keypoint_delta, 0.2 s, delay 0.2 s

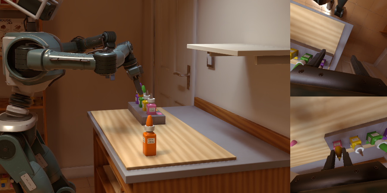R -23 301 1772, 33 94 7, -19 -1 98, 22. L -185 271 2044, 1 100 -1, -37 1 93, 80. Base. Camera 1320, 0 18 98, 100 0 0

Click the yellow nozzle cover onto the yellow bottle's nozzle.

R525466572500500508503500492 L500500500 B500500500
